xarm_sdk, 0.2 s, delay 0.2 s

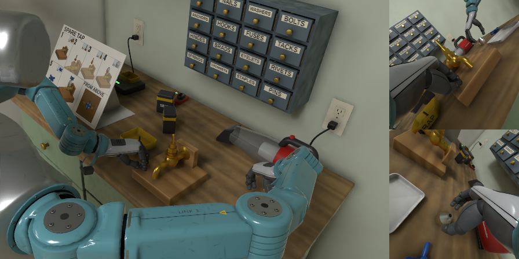R 612 -320 56, 5 -1 -100, 47 88 2, 52, tips 15 14 124, 24 80 125, 7 81 125. L 462 8 49, 42 -24 -87, -75 45 -48, 0, tips 15 -49 121, 24 -51 126, 6 -51 125. Base. Camera -94 -546 713, 69 47 -55, 61 -78 11
right.set_servo_cartesian([612.2, -319.7, 55.8, 179.0, 2.9, 152.2])
right.set_gripper_position(458)
right.move_thumb(14.9, 13.6, 124.5)
right.move_index(23.9, 80.0, 125.3)
right.move_middle(6.7, 80.6, 125.2)
left.set_servo_cartesian([462.0, 7.8, 49.3, -151.0, 0.3, -120.5])
left.set_gripper_position(0)
left.move_thumb(15.4, -48.6, 121.4)
left.move_index(24.5, -50.6, 125.6)
left.move_middle(6.1, -51.1, 124.9)
base.move(0.0, 0.0, 0.0)

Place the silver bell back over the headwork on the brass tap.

right.set_servo_cartesian([613.6, -319.2, 22.8, 180.0, -0.1, 151.7])
right.set_gripper_position(406)
right.move_thumb(15.4, 20.3, 124.0)
right.move_index(23.9, 77.3, 125.3)
right.move_middle(6.7, 77.9, 125.1)
left.set_servo_cartesian([461.6, 9.3, 41.3, -152.0, 0.1, -120.4])
left.move_thumb(16.8, -57.8, 117.4)
left.move_index(21.6, -41.2, 122.1)
left.move_middle(5.3, -41.8, 120.8)
base.move(-0.1, -0.1, 0.0)
